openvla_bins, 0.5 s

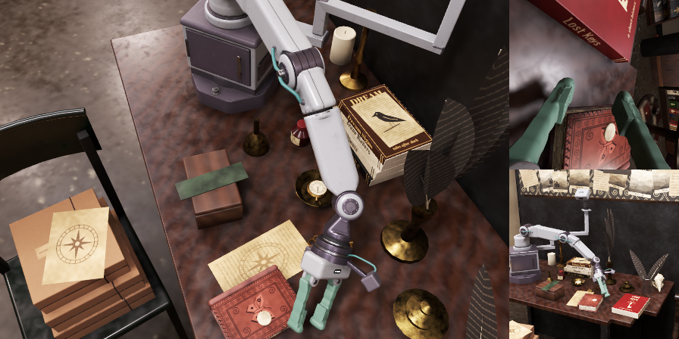R 94 265 771, -30 95 11, -73 -15 -66, 44. Camera 836, 0 -59 -81

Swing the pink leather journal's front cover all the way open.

119 127 137 128 128 128 113
